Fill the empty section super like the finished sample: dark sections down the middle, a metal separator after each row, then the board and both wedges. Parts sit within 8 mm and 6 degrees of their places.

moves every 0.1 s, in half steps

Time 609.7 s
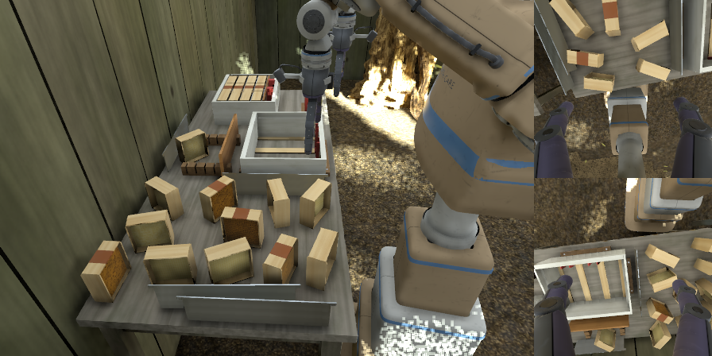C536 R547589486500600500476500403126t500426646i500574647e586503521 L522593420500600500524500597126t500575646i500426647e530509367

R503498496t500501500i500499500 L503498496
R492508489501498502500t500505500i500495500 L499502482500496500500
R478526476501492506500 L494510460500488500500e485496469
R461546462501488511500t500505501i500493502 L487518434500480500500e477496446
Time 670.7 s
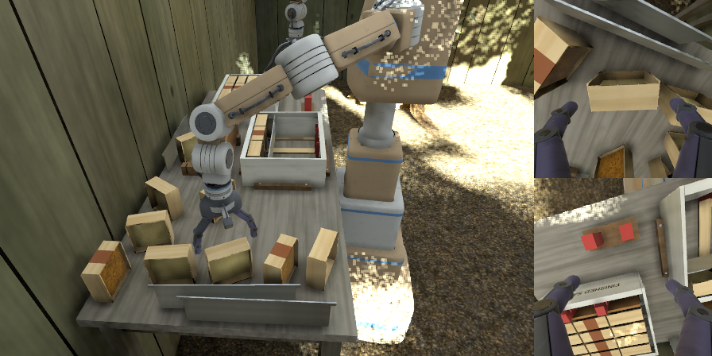C536 R525624613500600500463500407111t500436646i500564646e560533648 L469649392500600501407500464121t500569646i500432647e516551404

hold
hold
hold
hold
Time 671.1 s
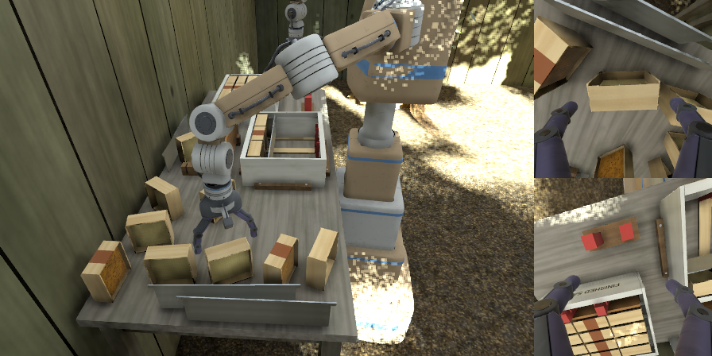C536 R525624613500600500463500407111t500436646i500564646e560533648 L469649392500600501407500464121t500569646i500432647e516551404

hold
hold
hold
hold
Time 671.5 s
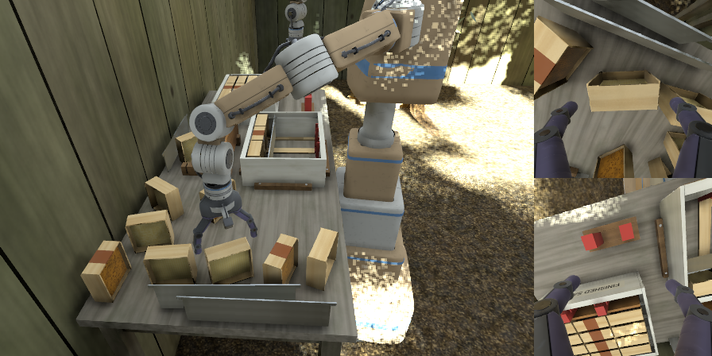C536 R525624613500600500463500407111t500436646i500564646e560533648 L469649392500600501407500464121t500569646i500432647e516551404

hold
L502516504498498501500
L502536504
L501540502
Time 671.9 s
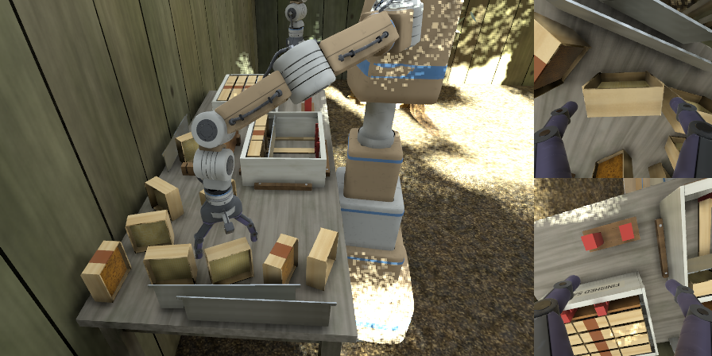C536 R525624613500600500463500407111t500436646i500564646e560533648 L469654392500600500407500463121t500569646i500432647e516554405

L503532501
L503516501
hold
hold
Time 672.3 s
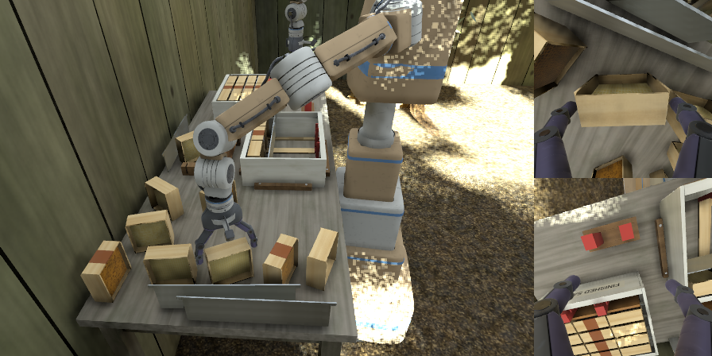C536 R525624613500600500463500407111t500436646i500564646e560533648 L469658392500600500407500463121t500569646i500432647e514558407

Lt500493501i500506500
Lt500486500i500512500
Lt500487500i500512500
Li500510500
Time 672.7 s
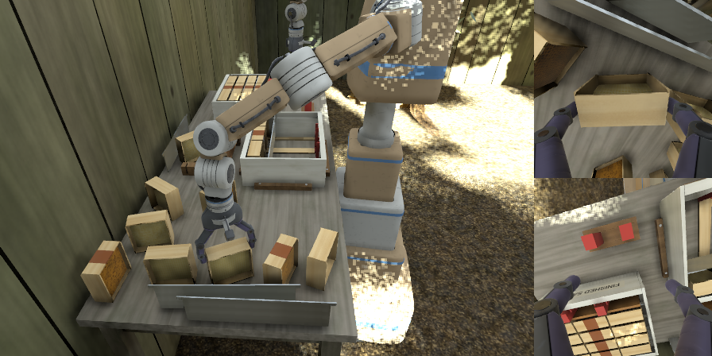C536 R525624613500600500463500407111t500436646i500564646e560533648 L469658392500600500407500463104t500560646i500439646e515558407

Lt500503501i500505501
Lt500497502i500514502
Lt500490503i500521503
Lt500486502i500520502
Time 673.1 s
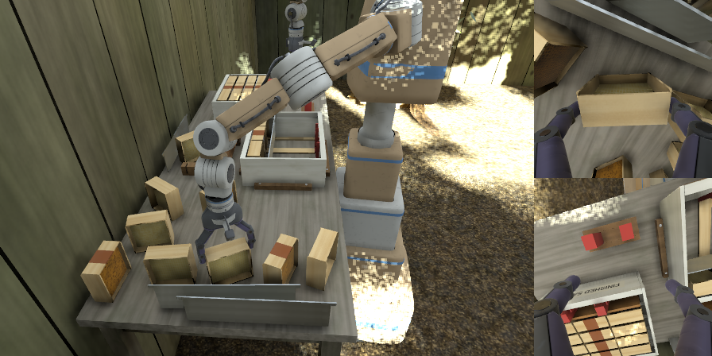C536 R525624613500600500463500407111t500436646i500564646e560533648 L469658392500600500407500463103t500562647i500442647e515558407

L504492503t500482501i500522500
L504470503t500483501i500522500
L503440501t500484501
L504412503t500486501i500524500
